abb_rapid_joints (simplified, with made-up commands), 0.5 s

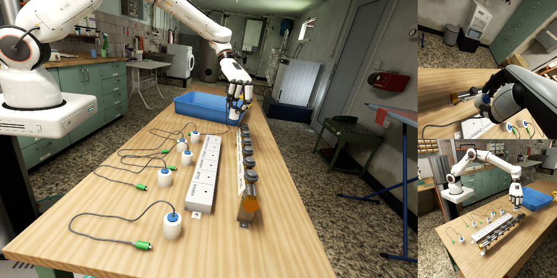R joints -18 42 71 -61 73 72, 781 108 199, 0 0 -100, 56 -83 0, 33, tips 22 41 176, 34 95 178, 9 95 178, -14 58 86, -30 57 78. Torso joints 501. Base. Camera 577 -721 421, 12 90 -42, 99 -7 12
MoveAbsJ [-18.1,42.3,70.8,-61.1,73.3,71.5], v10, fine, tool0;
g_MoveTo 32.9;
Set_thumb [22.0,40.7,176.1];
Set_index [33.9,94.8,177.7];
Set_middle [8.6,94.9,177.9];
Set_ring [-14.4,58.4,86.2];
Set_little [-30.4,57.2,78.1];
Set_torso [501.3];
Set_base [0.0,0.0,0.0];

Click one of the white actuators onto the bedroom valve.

MoveAbsJ [-16.7,43.2,69.8,-61.3,72.1,71.3], v40, fine, tool0;
g_MoveTo 18.0;
Set_thumb [24.0,70.7,166.1];
Set_index [32.1,79.5,173.9];
Set_middle [8.0,78.8,171.9];
Set_ring [-14.3,58.9,85.3];
Set_little [-30.1,57.3,77.5];
Set_base [0.0,-0.1,0.0];
